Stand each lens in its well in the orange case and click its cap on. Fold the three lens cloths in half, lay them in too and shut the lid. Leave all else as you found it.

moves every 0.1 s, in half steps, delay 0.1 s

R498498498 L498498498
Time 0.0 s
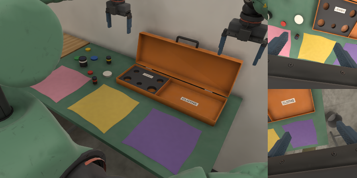C539 R596592414500600500582500442110e626557292 L486603500500600500582500443110e362566479

L494498494
L488498490
L474498484498502502500
L460500476494502504500
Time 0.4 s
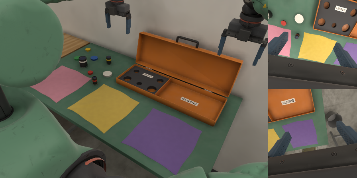C539 R596592414500600500582500442110e626557293 L484603498500600500582500443110e361567479

L442502464492502506500
L426504454492504506500
L414504449490504508500e442512482
L412504447490504508500e442512480
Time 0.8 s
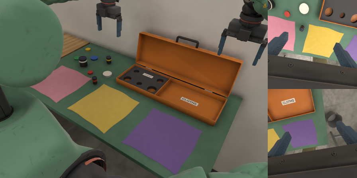C539 R596592414500600500582500442110e626557293 L472604491496600495580500441110e352569477

L412502447490504508500e444514478
L414502447488504508500e444520478
L412504447488504510500e444518476
R500496498 L414504447488504510500e444516474
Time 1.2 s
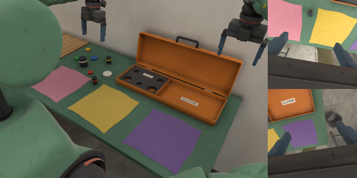C539 R596592414500600500582500442110e626557293 L454605480490599488579500438110e338572471

L414504447490504508500
L414502447490504508500
L424502450490504508500
L436502458492504508500
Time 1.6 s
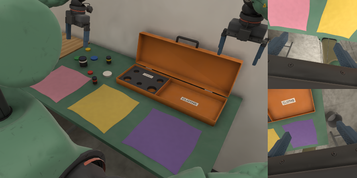C539 R596592414500600500582500442110e626557293 L437607470484597481577500436110e324576464

L456500470494502506500
L470498482496502504500
L486498488
hold
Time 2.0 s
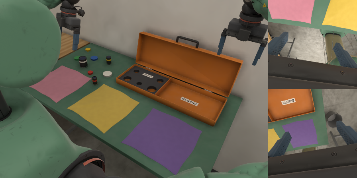C539 R596592414500600500582500442110e626557293 L428607465481596478576500435110e317579459

hold
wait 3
L500494496
hold
hold
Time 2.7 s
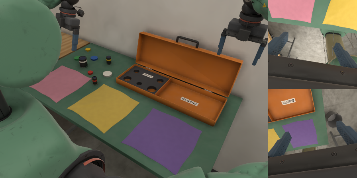C539 R596592414500600500582500442110e626557293 L428607464481596478576500435110e316579459

L502496496
hold
hold
L504504500
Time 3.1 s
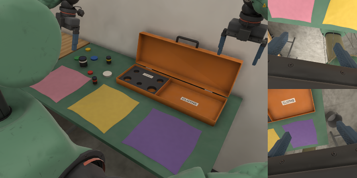C539 R596592414500600500582500442110e626557293 L428607464481596478576500435110e316579459

L508512504502498498490
L516526510506498496500
L524540516508496492478
L536560524512496490500e520508514
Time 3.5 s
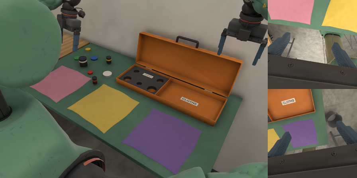C539 R596592414500600500582500442110e626557293 L429610466482596479576500435100e317580460

L544572530514494490488e518506516
L548578534516494488500
L548578534516494488488
L548582534516494488500
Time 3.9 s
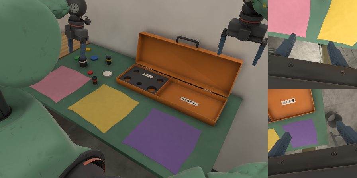C539 R596592414500600500582500442110e626557293 L438624472489599487579501438076e319582462

L546580532516494488492
L542582530514494488500
L536582528510496490500e526518518
L526574520506498494500e528516518
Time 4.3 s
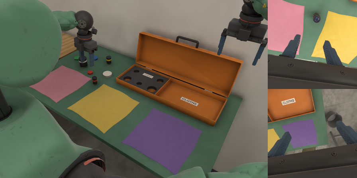C539 R596592414500600500582500442110e626557293 L447641479497600497581500442056e323586465

L518558514e522514516
L510538506504498498500e518512512
L506524502e518506510
L502510498
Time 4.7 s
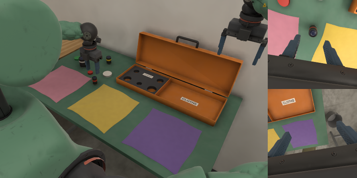C539 R596592414500600500582500442110e626557293 L451654483500600500582500443056e326589467

hold
hold
hold
L500500498500500500497
L500504498500502500495
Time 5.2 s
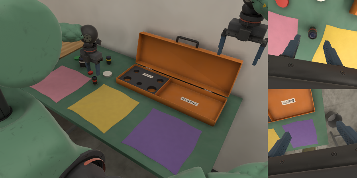C539 R596592414500600500582500442110e626557293 L451656483500600500582500443056e326589467

L502514498
L502522498500500500496
L502532498
L500536498
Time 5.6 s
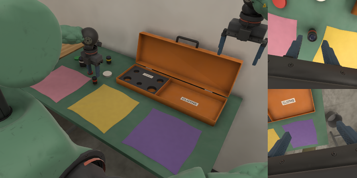C539 R596592414500600500582500442110e626557293 L451660483500600500582500443047e326590467

L500534498
L500526498500502500497
L502516498
L500510498
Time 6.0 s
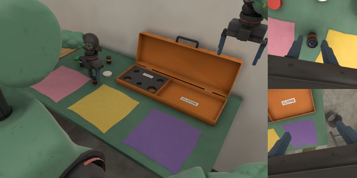C539 R596592414500600500582500442110e626557293 L451667483500600500581500442044e327592468

hold
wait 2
L500496498500500500495
hold
hold
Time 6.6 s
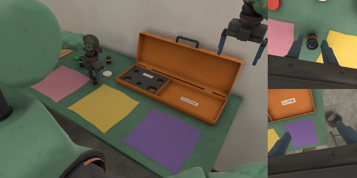C539 R596592414500600500582500442110e626557293 L451668483500600500581500442044e327593468

hold
L500498498500500500495
hold
L500496498500500500495
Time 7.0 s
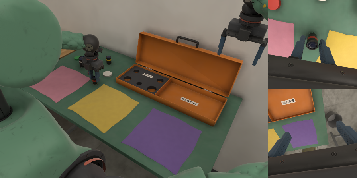C539 R596592414500600500582500442110e626557293 L451668483500600500581500442034e327593468

hold
L500496498502500500495
hold
L500498498500500500495
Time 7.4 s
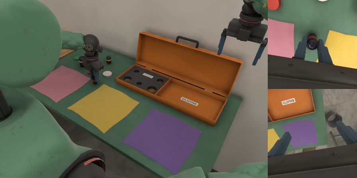C539 R596592414500600500582500442110e626557293 L451668483500600500581500442025e327593468

hold
hold
hold
L500490498
L500478498
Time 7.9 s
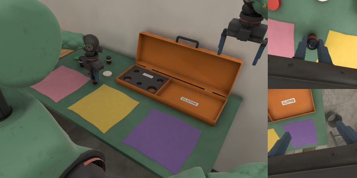C539 R596592414500600500582500442110e626557293 L451668483500600500581500442025e327593468

L500460496502498500500
Re500504514 L506444496e512482506
L528436494e532474518
L554438494
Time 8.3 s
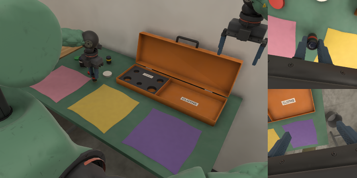C539 R596592414500600500582500442110e626557293 L452662483500600500582500443025e327591467

L578462492
L594482489
L600496487
L600496487e606490541
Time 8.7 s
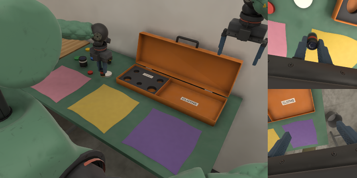C539 R596592414500600500582500442110e626557293 L466654482500600500582500443025e340587474

L600496489
L600494489
L598496487
L598496489
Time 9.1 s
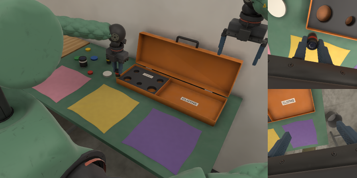C539 R596592414500600500582500442110e626557293 L486654480500600500582500443025e361585482

L598498489e612498519
L596502489
L574516492
L544532494
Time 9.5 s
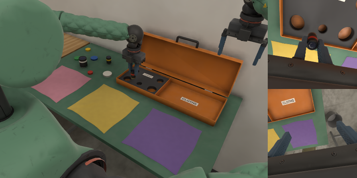C539 R596592414500600500582500442110e626557293 L507654479500600500582501443025e381584486

L518532498
L504522500
L498508500
L496502498
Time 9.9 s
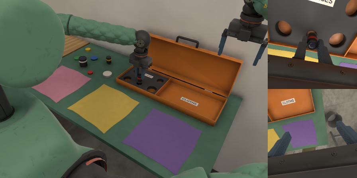C539 R596592414500600500582500442110e626557292 L513660478500600500582500443025e388588487

hold
hold
hold
hold
L496496500
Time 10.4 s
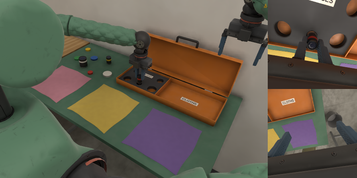C539 R596592414500600500582500442110e626557292 L513661478500600500582500443025e388588487

L496496502
hold
L498498500
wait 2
L498498498
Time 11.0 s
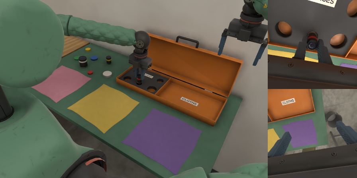C539 R596592414500600500582500442110e626557292 L513661478500600500582500443025e387588487

L498500498
L498502498
L498504498
L498504498
L498506498
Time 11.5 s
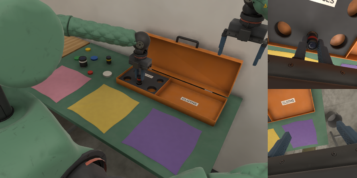C539 R596592414500600500582500442110e626557292 L513662478500600500582500443025e388589487

L498506498
L498508498
L498508500
L498508500
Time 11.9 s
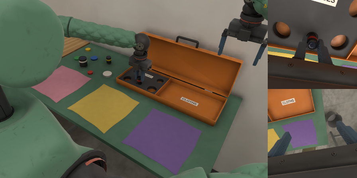C539 R596592414500600500582500442110e626557292 L513664478500600500582500443025e388590487

L498506500
L498508498e512504502
Re500502512 L498508498
L498506498e512504500
